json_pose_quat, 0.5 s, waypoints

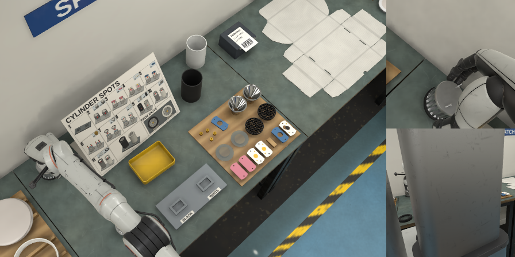R 904 -5 57, 0 0 -100, 100 0 0, 92, tips 21 10 177, 34 123 178, 9 124 178, -14 57 94, -30 56 85. Base. Camera 156 124 1566, 27 -36 -89, -75 -66 4
{"arm": {"position": [0.904, -0.005, 0.057], "rotation": [0.001, -0.707, -0.707, 0.001], "gripper": 0.092, "thumb": [0.021, 0.010, 0.177], "index": [0.034, 0.123, 0.178], "middle": [0.009, 0.124, 0.178], "ring": [-0.014, 0.057, 0.094], "little": [-0.030, 0.056, 0.085]}, "base": [0.000, 0.000, 0.000]}

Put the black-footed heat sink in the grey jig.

{"arm": {"position": [0.905, -0.005, 0.056], "rotation": [0.000, -0.707, -0.707, 0.000], "gripper": 0.076, "thumb": [0.021, 0.019, 0.177], "index": [0.034, 0.113, 0.178], "middle": [0.009, 0.113, 0.178]}}
